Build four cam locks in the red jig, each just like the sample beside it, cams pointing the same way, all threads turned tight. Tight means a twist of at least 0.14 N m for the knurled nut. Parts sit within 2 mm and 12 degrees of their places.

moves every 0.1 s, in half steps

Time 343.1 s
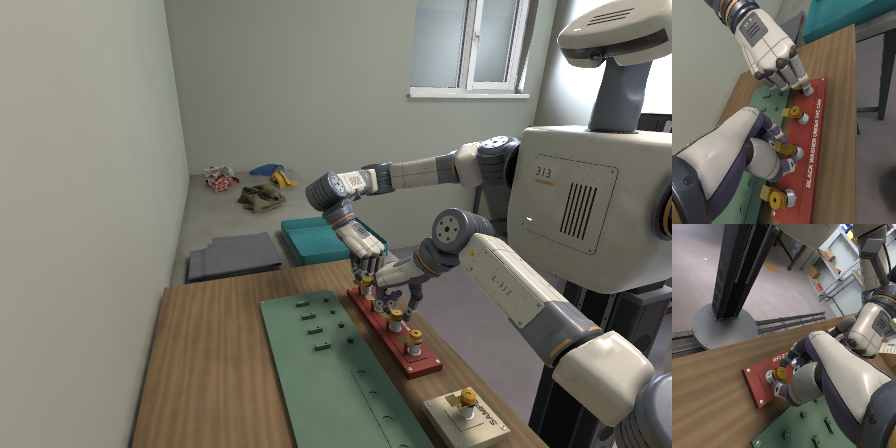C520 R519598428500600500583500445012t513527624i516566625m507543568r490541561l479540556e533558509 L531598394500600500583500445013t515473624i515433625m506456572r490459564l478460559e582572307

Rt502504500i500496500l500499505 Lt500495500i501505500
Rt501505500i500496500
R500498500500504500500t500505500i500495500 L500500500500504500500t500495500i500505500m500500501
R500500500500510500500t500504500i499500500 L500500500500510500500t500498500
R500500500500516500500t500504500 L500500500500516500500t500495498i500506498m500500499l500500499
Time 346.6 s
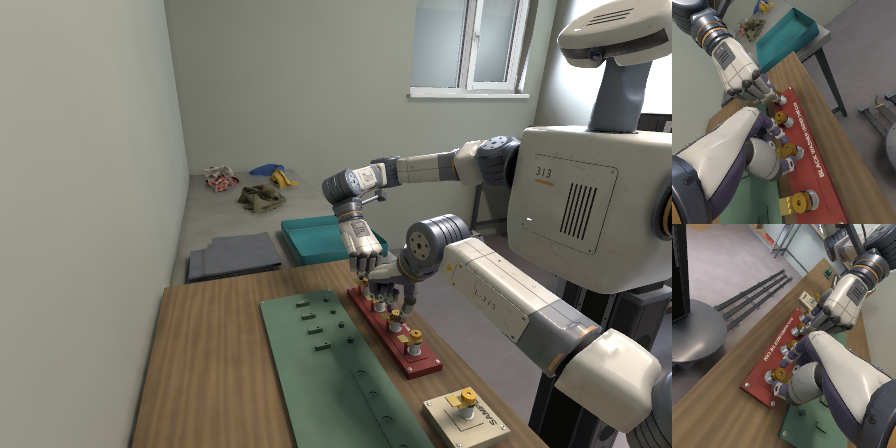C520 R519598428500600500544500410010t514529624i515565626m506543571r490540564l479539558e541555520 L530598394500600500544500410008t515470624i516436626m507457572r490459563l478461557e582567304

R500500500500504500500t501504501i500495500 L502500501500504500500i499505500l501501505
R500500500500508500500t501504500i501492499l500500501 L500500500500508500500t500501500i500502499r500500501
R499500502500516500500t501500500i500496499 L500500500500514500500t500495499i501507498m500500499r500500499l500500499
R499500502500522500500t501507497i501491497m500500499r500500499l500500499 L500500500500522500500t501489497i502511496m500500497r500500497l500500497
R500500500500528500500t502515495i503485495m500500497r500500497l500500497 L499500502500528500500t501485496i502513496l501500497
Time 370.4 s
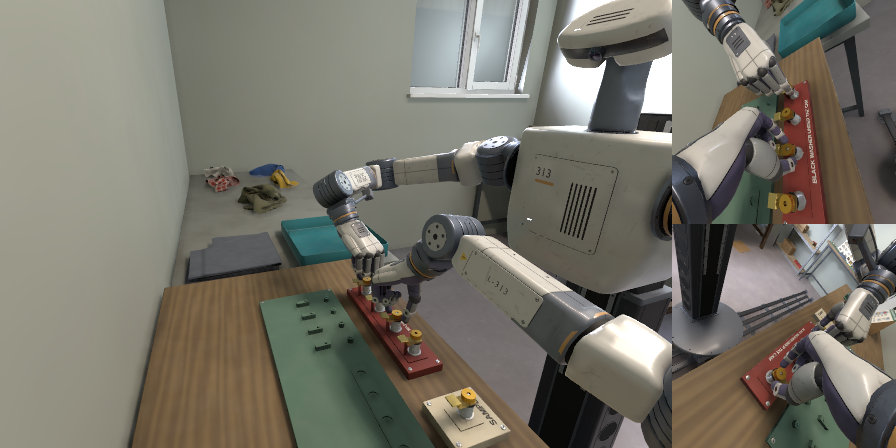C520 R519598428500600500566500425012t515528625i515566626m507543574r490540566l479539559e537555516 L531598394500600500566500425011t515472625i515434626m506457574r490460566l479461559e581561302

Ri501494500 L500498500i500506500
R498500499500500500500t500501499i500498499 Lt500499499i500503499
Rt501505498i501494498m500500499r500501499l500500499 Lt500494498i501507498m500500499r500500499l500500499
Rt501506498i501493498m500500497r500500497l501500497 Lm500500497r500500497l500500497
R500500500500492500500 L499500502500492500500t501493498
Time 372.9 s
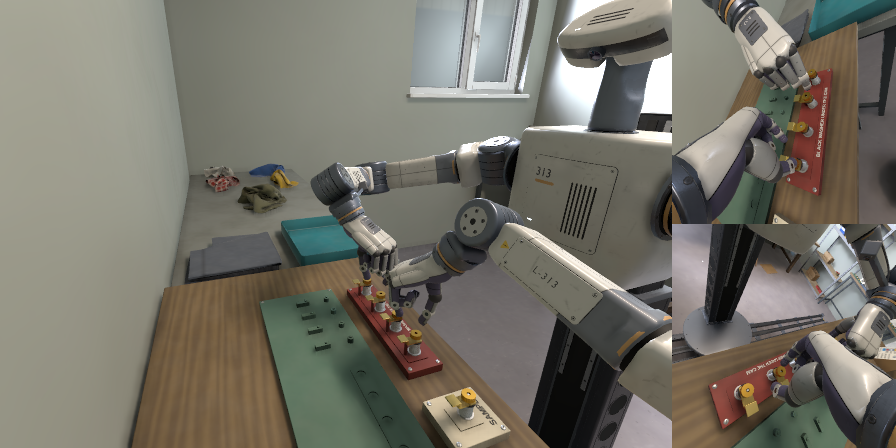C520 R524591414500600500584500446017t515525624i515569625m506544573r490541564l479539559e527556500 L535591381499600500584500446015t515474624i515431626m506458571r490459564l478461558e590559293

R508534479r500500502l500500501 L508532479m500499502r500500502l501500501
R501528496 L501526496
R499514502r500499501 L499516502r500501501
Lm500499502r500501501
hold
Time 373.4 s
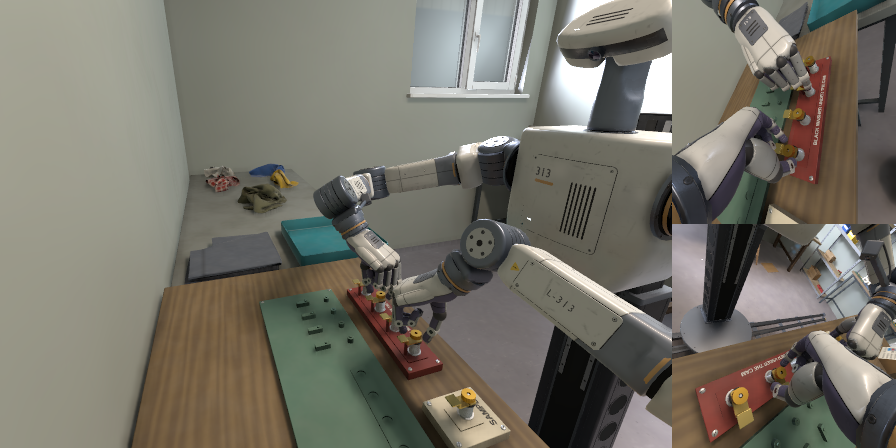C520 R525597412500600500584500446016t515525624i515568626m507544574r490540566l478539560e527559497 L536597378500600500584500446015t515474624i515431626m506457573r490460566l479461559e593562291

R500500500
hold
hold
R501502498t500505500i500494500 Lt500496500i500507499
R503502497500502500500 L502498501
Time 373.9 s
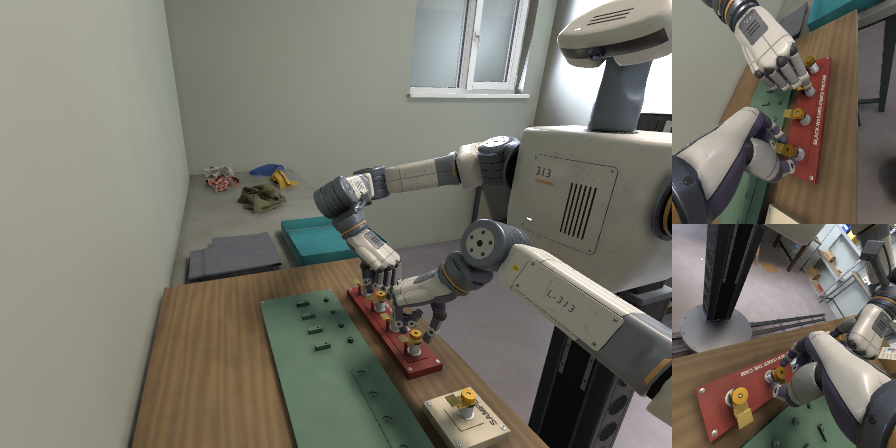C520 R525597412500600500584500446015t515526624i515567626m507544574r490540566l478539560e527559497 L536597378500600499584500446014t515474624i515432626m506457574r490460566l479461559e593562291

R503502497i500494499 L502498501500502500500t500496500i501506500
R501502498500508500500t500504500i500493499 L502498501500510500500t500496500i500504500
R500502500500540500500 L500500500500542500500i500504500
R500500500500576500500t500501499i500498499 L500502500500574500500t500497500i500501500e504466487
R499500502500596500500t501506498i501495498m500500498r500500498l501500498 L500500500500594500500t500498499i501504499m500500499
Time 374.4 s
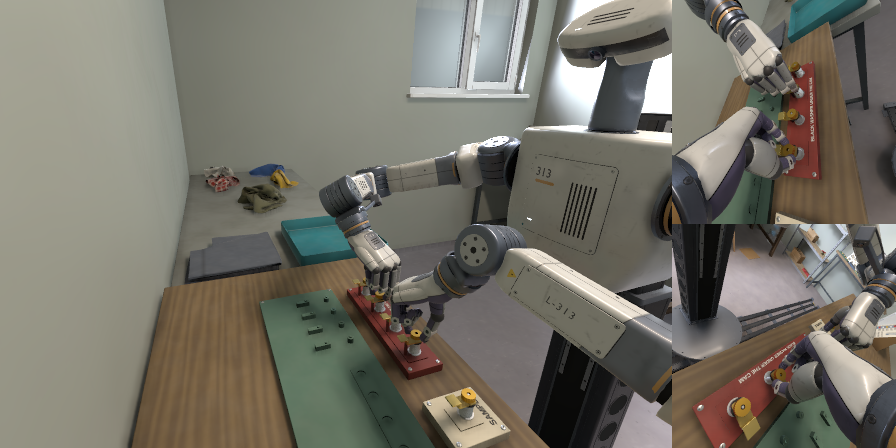C520 R525597411500600501567501426008t515529624i515561625m507544574r490540566l478539560e530559503 L537597378500600499567500426007t515469624i515438626m506456575r490460566l479461559e594559290

R499500502498600501500t501508498i501493498m500500497r500500497 L500500500500600500500t500494498i501509497m500500497r500500497l500500498
R500500500498600501500i501494498m500500497r500500497l501500497 L499500502501602498500t500494498i501510497
R500500500498600499500i501493498m500500497r500500497 L500498500501602498500t500493498m500500497r500500497l501500497
R502500501500600500500t502507498m500500497r500500497l501500497e522504527 L500498500500602500500m500500497r500500497
R502500501500602500500t502508498m500500497r500500497 L500500500500602500500m500500497r500500497l501499498
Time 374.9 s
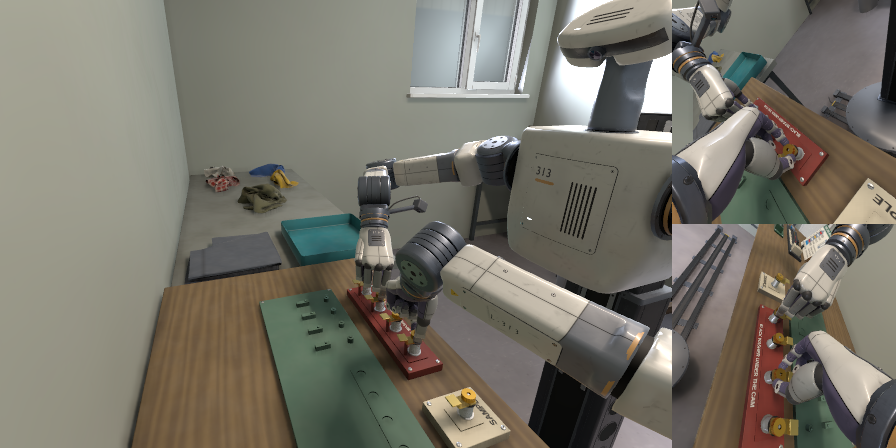C520 R525597411500600501487501401006t514531624i516560625m507544569r490540562l479539556e538557516 L537597378500600499487499401006t515468624i515439625m507456571r490460563l479461556e585557296

R501498498498596501500m500500497r500500497l500500498 L500498500500594500500m500500497r500500497l500500498
R499498498498564501500i501493498m500500497r500501497l500500498 L500498500500562500500m500500497r500500497l500500498
hold
Rt503507498m500500497r500501498l500501498 L501500498500506500500m500500497r500499497l500499498
L500500500500500500500
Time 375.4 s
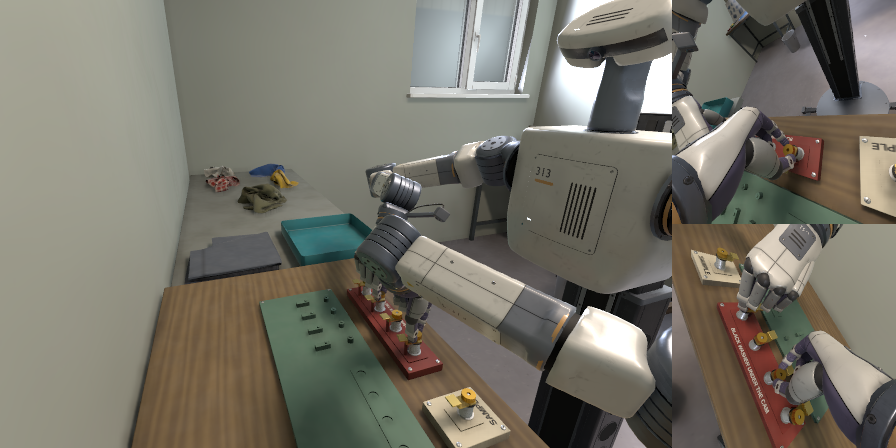C520 R525597411500600500445499417006t514531624i516560625m507544565r490541558l479539553e538560515 L537597378500600500445499417006t515469624i515439625m507456566r490460559l479460553e577557304

Lm500500497l500499498
Rm500501499r500501499l500501499 Li501508498r500499499
Rt501503499i500497499 L500498500500498500500t500497499i501503499m500500499
R502500501500496500500t500499500i500501500m500500501r500500501l500500501 L500500500500496500500t500501500i500499500m500500502r500500501l500500501
R502500501501470498500t500497500i500503500r500499501l500499501 L500500500500470500500t500503500i500497500m500500502
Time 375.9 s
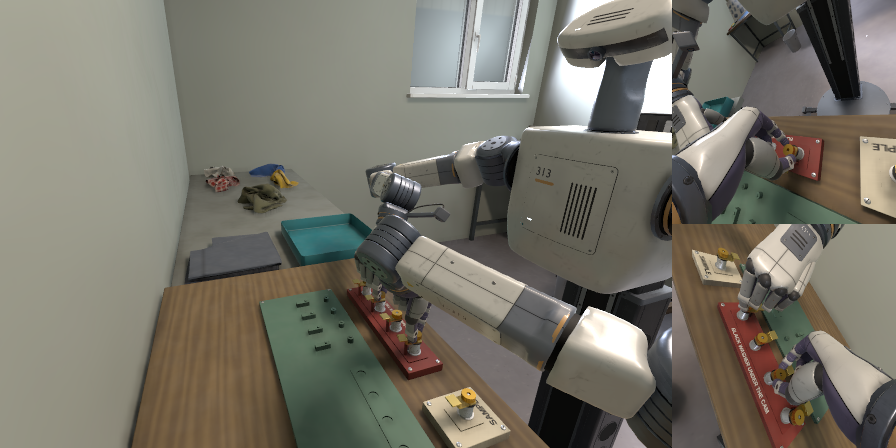C520 R525597411500600500446500416008t515530624i516561625m507545564r490541557l478541552e538560515 L537597378500600500446500416007t515469624i516438625m507456564r490459557l478459552e577557304

R502500501502434499500t500498500 L502500501500434500500e541498455
R498500501500412500500 L502500499500410500500t500502500
R498500499500404500500t500501500 L501500498500404500500t500501500i500498500m500500502r500501502l500500501
R498500499498402499500t500501500 L500500500501402502500m500501503r500501504l501502503
R500500500498400499500 L500500500501400502500m500501503r500500503
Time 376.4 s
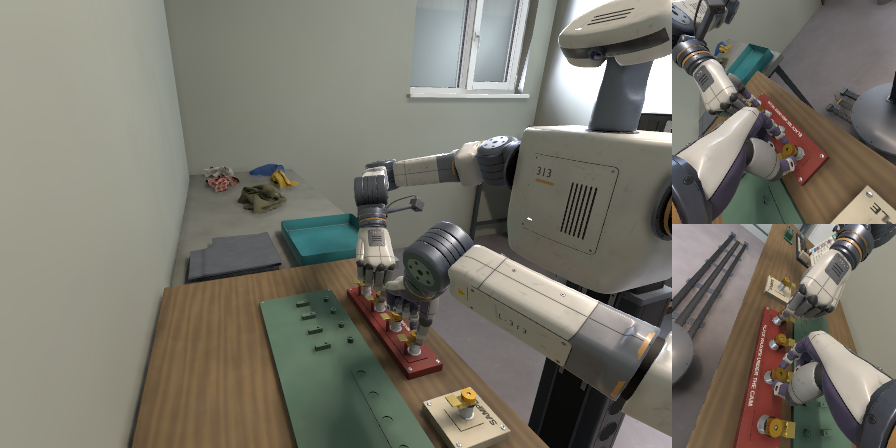C520 R525597411500600501512501401010t515529624i516563625m507544565r490540558l478540552e536557514 L537597378500600499514499401011t515472624i516435625m507456567r491460560l478460554e589556293

R500500500500398500500 L502500501502402501500m500501503r500500502l501501504e540518476
R502500501500394500500 L501500502502398501500m499500505r500500502l500500503e528568506
R501500498500388500500 L500502500500390500500l500500503e515608537
R501500498500398500500 L498500499502396501500r500500502
R500500500500440500500 L498498499502436501500m500499502r500500502
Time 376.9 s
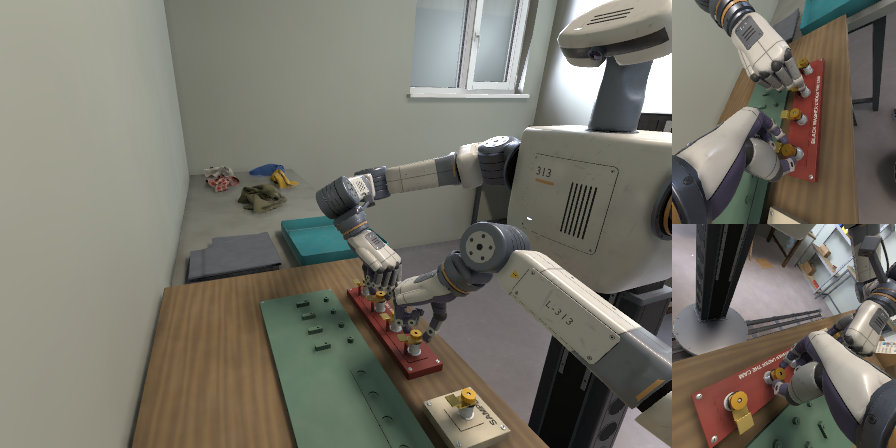C520 R525597411500600500586500448010t515529624i516563625m507544565r490540558l478540552e527559497 L537597378500600500585500448011t515472624i516434625m506457573r491460563l479461559e595571295

R499500502500478500500t500499500i500501500m500500502r500500502l501500502 L498498499l500500501
Rm500499503 L500500500498496499500r500500502
Rm500499503l501499502
Ri499501500m500498504r500500502l500499504
Rt500502501i499498501m499500507r500500507l500499505 Lt500498500i500503500
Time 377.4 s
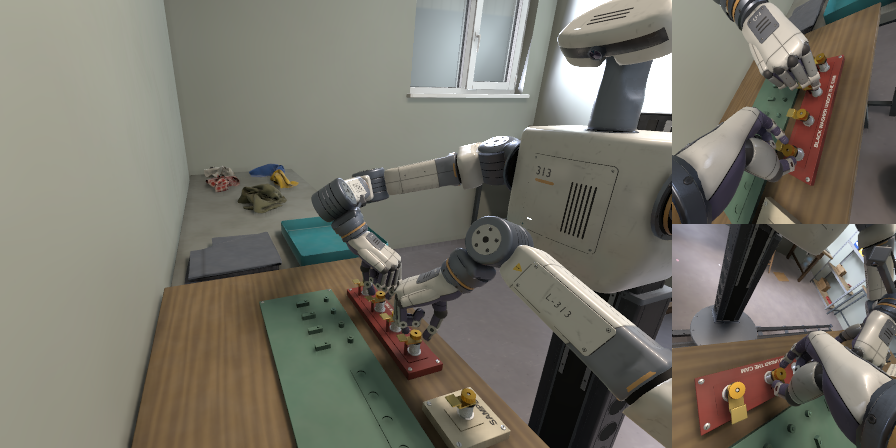C520 R525597411500600499590500457011t514528624i516565625m507543568r491540560l479539555e526559494 L537596378500600500590500457012t515472624i516434625m506456574r491460566l479461559e594572296

R500500500502502501500t501504501i500497501 L500500500500502500500t500496500i500505500
R500500500502504501500i501495500 L500502500498504499500i500505500
R500500500500510500500t500505500i501493500 L500502500498512499500t500497501i500505500
R500500500500522500500t500502499i500496499 L500502500500522500500t499500500i500502499
R500500500500550500500t501507498i501493498m500500499r500500499l500501499e517492544 L500500500500550500500t500496499i501506498m500500499r499499499l500500499
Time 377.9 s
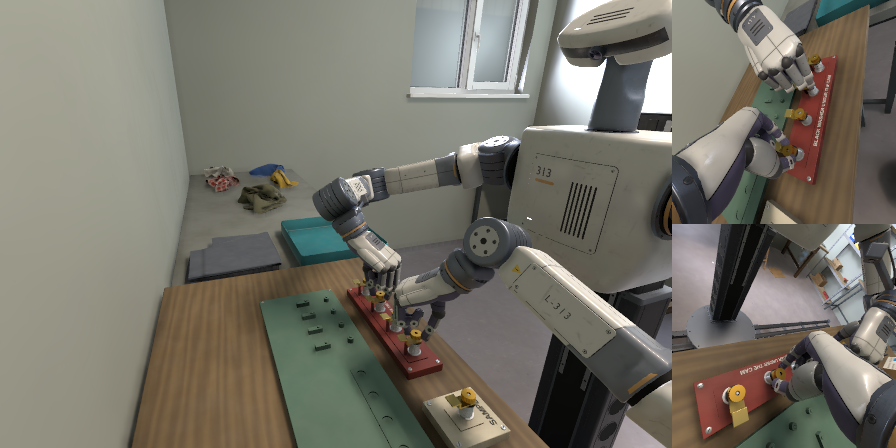C520 R525597411500600500587500450006t515531625i516561627m506543574r491540566l479539559e527559496 L537597378500600499587500450007t515470625i515439626m506456574r491460566l479461560e595571295

R499500502500582500500t501510497i501490496m500500497r500500497l501500497 L502502499501582498500t500492497i501509497m500500497r500500497l501500497
R499500502500604500500l501501497 L500500500501604498500i501508498
R499500502498610499500t502510497m500500497r499500497 L500500500500608500500t500492498i501509498m500500497r500500497l501499497
R500500500498608501500m500500497r499500497l501500498 L500500500500608500500t500493498m500500497r500500497l501500497
R500498500498606501500t502509498m500500497l500500498 L500500500501606498500m500500497r500500497l500500498
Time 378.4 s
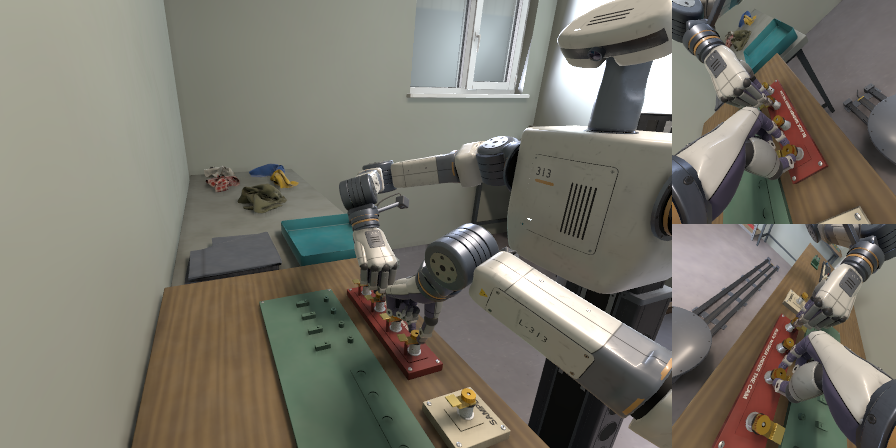C520 R525597411500600501522501402005t514532624i515561626m506544570r490540562l479540556e535557513 L537597378500600499523499403006t516468624i515439626m506456570r490460562l479460556e591566295

R502500501500602500500m500500497r500500497l500500498e524506527 L498500499501604498500m500500497r500500497l500500498
R500500500500600500500 L498500499502602501500
R500498500498594501500m500500497r500501497l500501498 L500500500502594501500m500500497r500499497l500499498e441474548
R498498499498564501500 L500500500500562500500
Rm500500497r500501497l500501498 L500500500498526499500
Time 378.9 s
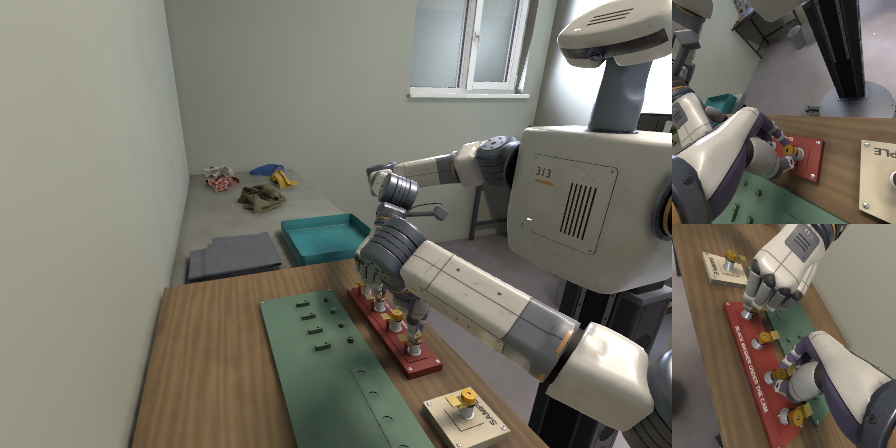C520 R525597411500600500447500415006t514532625i515560625m506544566r490541559l478540553e538559515 L537597378500600500447500415006t516469624i515440626m506456566r491459558l479460553e578562305

R501498498500506500500 Lm500500497r499499499l500499499
R501498498t502510497m500501497r500501498l500501499
hold
Lm500499499r500499499l500499499
hold
Rt501505499i500496499 Lt500496499i501504499
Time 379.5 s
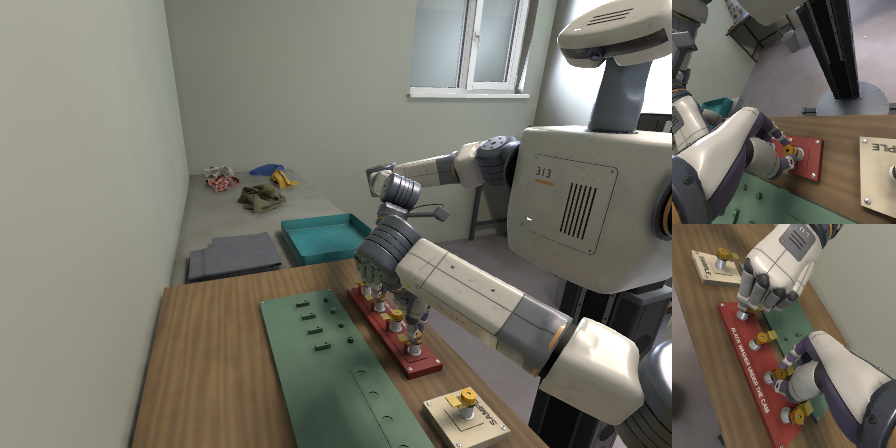C520 R525597411500600500445500417006t514532624i515560625m506545563r490542556l478542551e538560515 L537597378500600499445500417007t516469624i515440626m507455563r490458556l478458551e578562306

R500500500500498500500t500500501i500500501 L498500499500498500500t500501500i500501500m500501500r500501501l500501501
R502500501502476501500t500498500i500502500 L498500499500476500500t500502500i500498500
R502502501502442501500t500496500i500504500 L499500498499440502500t500504500i499496500
R500502500500416500500 L501500498499414502500
R500500500501404498500 L502500499502404501500t500501500
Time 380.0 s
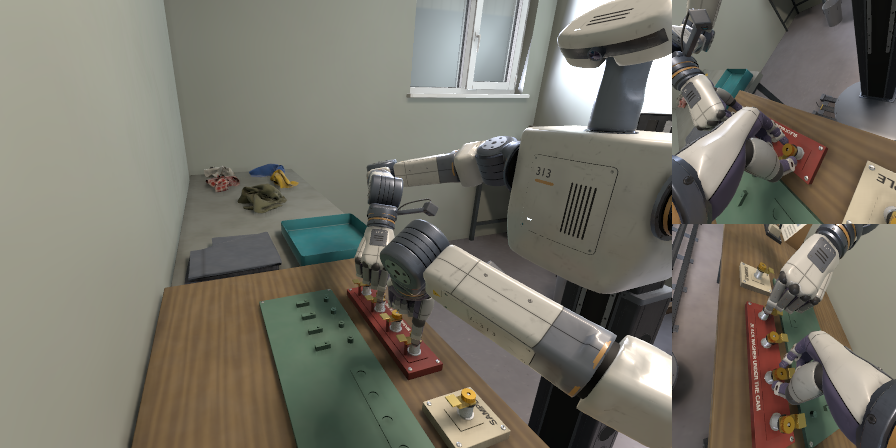C520 R525597411500600500484500401013t514527625i515565626m506545563r490542556l478542551e538557516 L537597378500600499485499401012t516473624i515435626m507456563r490459557l478459552e584563300

R498498499500402500500m500500502r500499502l500499501 L502500501502404501500t500499500e555498451
R498500499500398500500t501500500m500497504r500497503l500500503 L500500500502400501500i500499500m500500501
R500500500498394499500m500500506r500499506l500499504 L500500500500396500500i500498499m500501504r500500502l501500502e541520478
R502500499499388498500i500500499m500500504 L501502502502390501500r500500504l500500503e536578514
R501500498500384500500m500502505r500500503l501498504 L501502502502384501500t499500500i500499500m500502505r500501503l500501503e518592538
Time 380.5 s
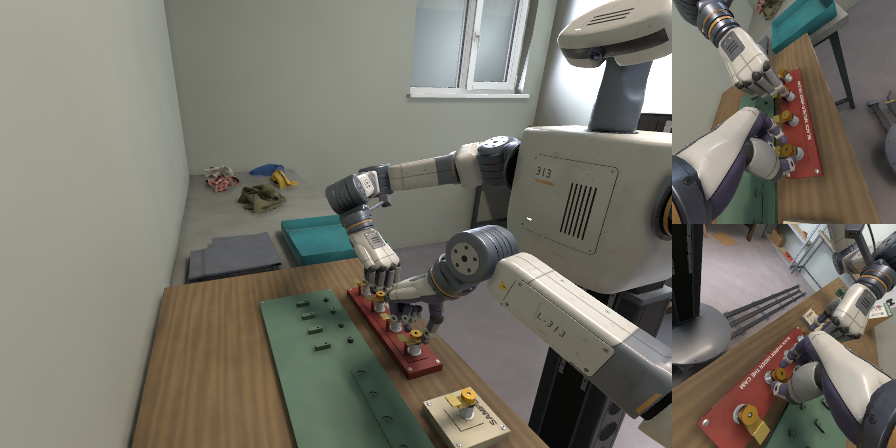C520 R525597411500600500568500426013t515527625i515565625m506544568r490540562l478540555e531559506 L537597378500600499567500426012t516472624i515433625m507457567r490459560l478459554e595569293

R501500498500396500500m500500506r500500502 L498500499502396501500m500500506r500501506
R500500500500436500500r500500502l501499503 L496496499499436502500i500501500l500500502
Rr500500502 L498498499m499499504r500499503l501500502
Rr500500502l500500502 L502500501498496499500r500500502
Rl500500501 Lm500500502r500500501l500500502
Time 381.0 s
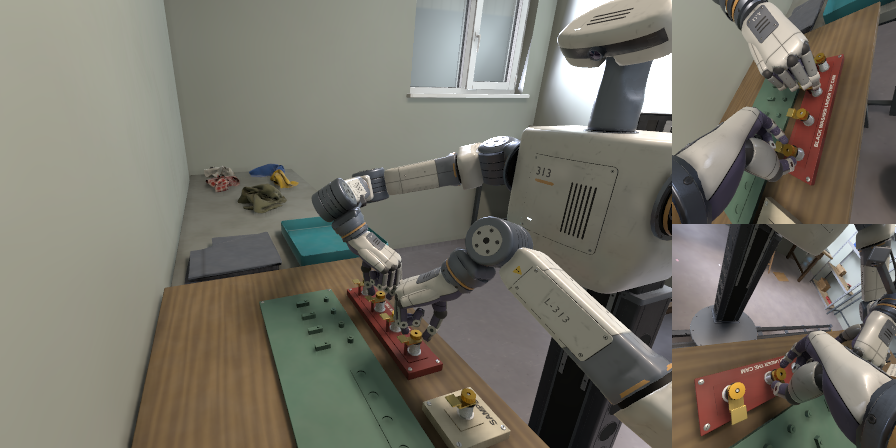C520 R525597411500600499590500457013t515527625i515566625m506544574r490540565l479539559e526559494 L537596378499600500590500457011t515472624i515434625m506457573r490460565l479460557e595577298

Rt500505499i500498500r500500501 Lt500497500i500503500r500500501l500501503
Rt500507499i500496500 L498502499500502500500t500496500i500505500
R500498500500504500500t500506500 L500502500500504500500t500496500l501501501
R500498500500512500500t500504500i500496500 L500502500500510500500t500496500i500505500
R500500500500522500500t500501500i500499500 L500500500500520500500t500499500i500501500
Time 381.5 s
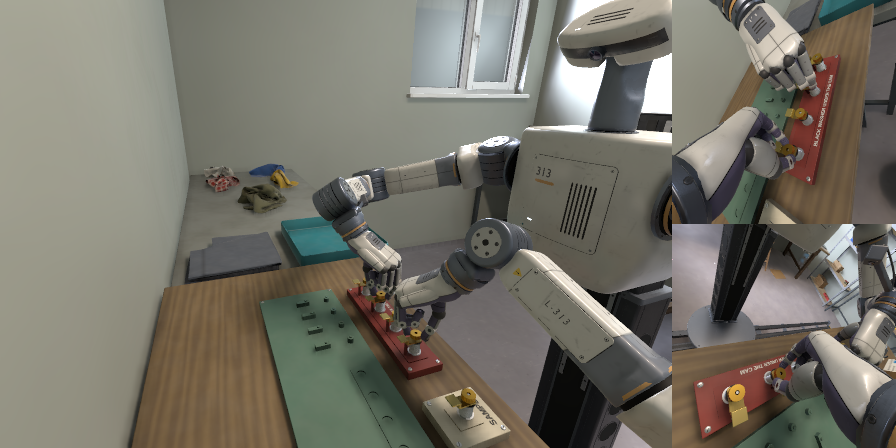C520 R525597411500600500588500452006t515532625i515563626m506544574r490540566l479539559e526559495 L537597378499600500588500453006t515469624i515438626m507457574r490460566l479461560e595577298

R500500500500552500500t501505498i501494498m500500499r500500499l500500499 L500500500500552500500t500496498i501505498m500500499r500500499l500500499
R499500502500586500500t501508497i501492497m500500497r500500497l501500497e532488571 L502502501499588498500t501492498i502509497m500500497r500500497l500500497
R499500502500608500500 L500500500501608498500l501500497
R499500502500614500500t502509498i501492498m500500497r500500497l501501497 L500498500500614500500m500500497r500500497e473482509
R500500500498612499500t502508498m500500497r500500497l501500497 L500500500502612501500t500493498m500500497r500500497l501499497
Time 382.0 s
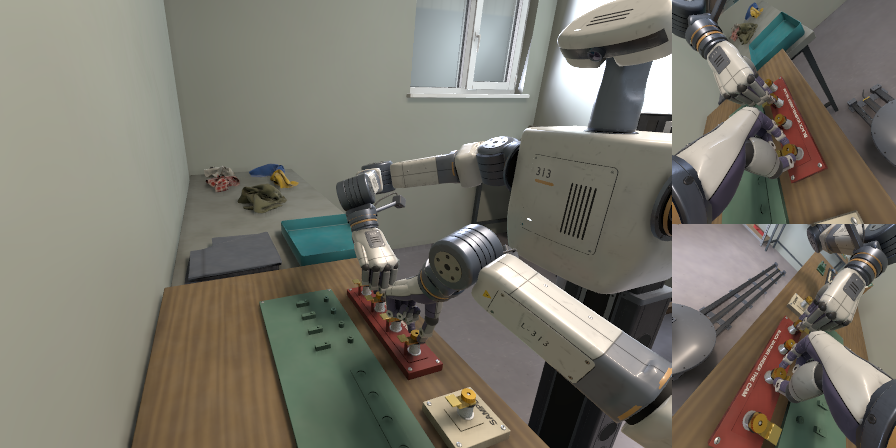C520 R525597411500600501528501404005t515533624i516562625m506544570r490540562l479540556e534557510 L537597378500600499529499404005t516468624i516438625m507457570r490460563l479461556e594572296

R500500500498608501500m500500497l500500498 L500500500500608500500i501508498m500500497
R502500501499602502500m500500497r500500497l500500498e524512525 L500500500501604498500m500500497r500500497l500500498
R502500501500600500500 L500500500500602500500m500500497r500500497l500500498
R498498499498590499500m500500497r500501497l500501498 L500500500500590500500
R498498499498556501500 L500500500500554500500m500500497r500499498l500499498
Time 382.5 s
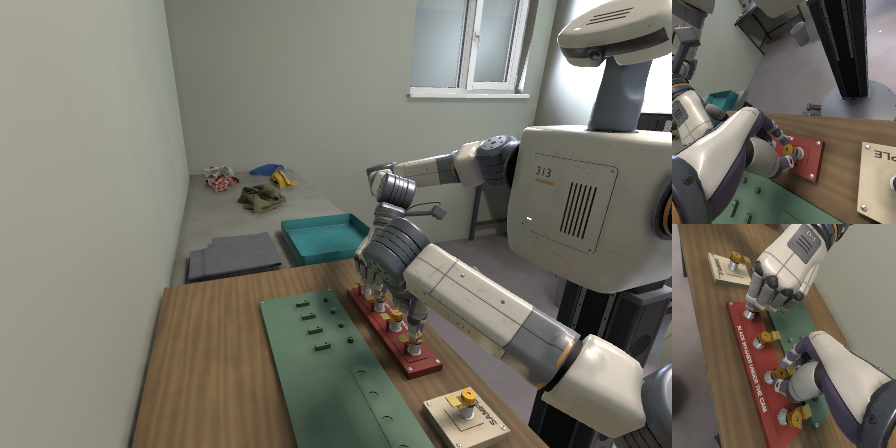C520 R525597411500600500448500414005t515533624i516562625m507544566r490540558l479540553e538559515 L537597378500600500448500415005t515468624i516439625m507457566r491460558l479460553e580568307

L500498500500520500500
R501500498500504500500m500500497r499501499l500501499
Lm500499498r499499499l500499499
L500500500
Rt501507498i501494498m500501500r500501499l500501499 Lt500494498i500506498
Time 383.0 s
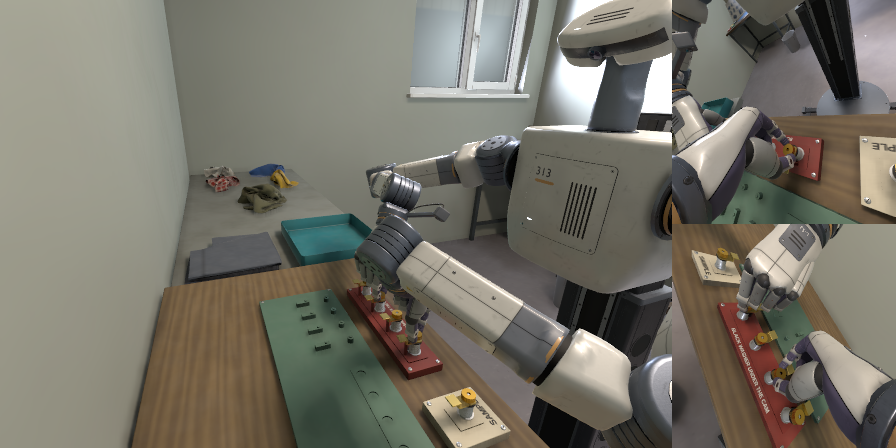C520 R525597411500600500445500417005t515533624i516562625m507544563r490541557l478541552e538560514 L537597378500600500445500417006t515468624i516439625m507456563r490459557l478459551e578568308

R500500500500498500500t500502499i500498499m500500501l500500499 L500500500500498500500t500498499i500502499m500500501r501500500
R500500500500492500500t500499500i500501500r500499500l500499500 L500500500500492500500t500501500i500499500m500501501l500501501
R502500501502462501500t500497500i500503500r500499501l500499501 L500500500500462500500t500503500i500497500
R502500501502430501500e501474513 L500500500500430500500t500503500i500497500
R500500500500410500500 L501500498500410500500
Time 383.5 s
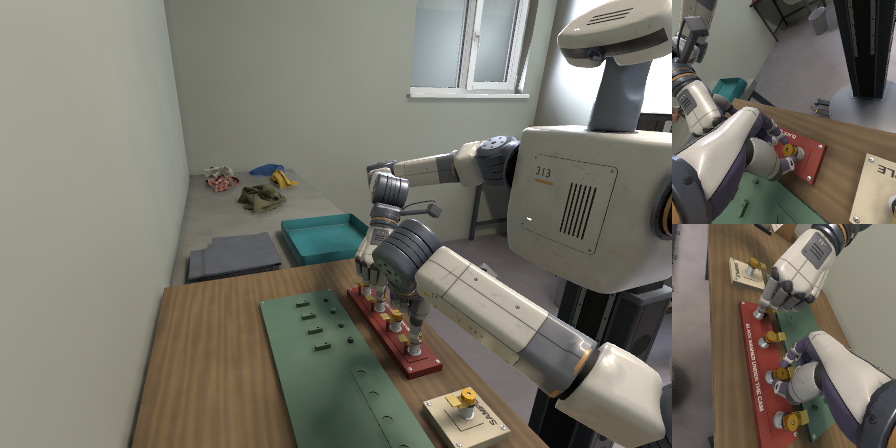C520 R525597411500600501474501403010t515530624i516565625m507544564r490541557l478541552e538558516 L537597378500600499475499403010t515471624i515436625m507456564r491459557l478460552e583569304

R498498499498404499500t500498500m500500501r500500501l501500501 L501500498500402500500i500498500m500500504r499501504l500500502
R498498499498402499500m500499505r500500502l501499504 L500500500500402500500m500500506l500500503
R498500499500396500500i499501500m500500506r500501504 L500500500501396502500m500500506l500501503
R500500500500388500500m500500504r500500504l500499502 L502500501501390502500r500499504l501502503
R501500498501384498500m500500502l500500502 L502500501502386501500m499500502l501501503
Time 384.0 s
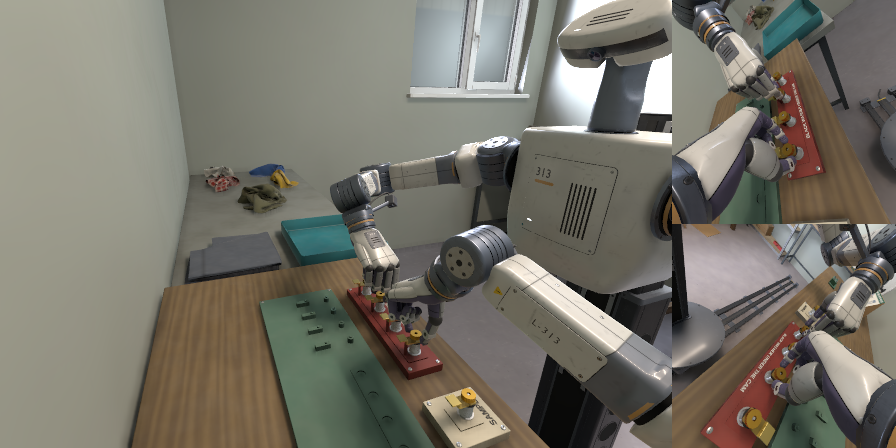C520 R525597411500600500560500420012t515528624i515566625m507544569r490541562l478540556e532558508 L537597378500600499560499420011t515472624i516434625m507457570r490459562l478461556e595572295

R501498498500384500500m500500502r500500502 L499500502502386501500m499500502r500499503l501501503
R500500500500414500500m499501503r500500502 L498500501502416501500m500500502r500500502
R500500500500458500500m499500502r500500502l500500502 L498498501500456500500m500500502l500500502
Rm500500502r500500502 Lm500500502r500501501
Rt500499500m500500502r500500502 Lr500501501
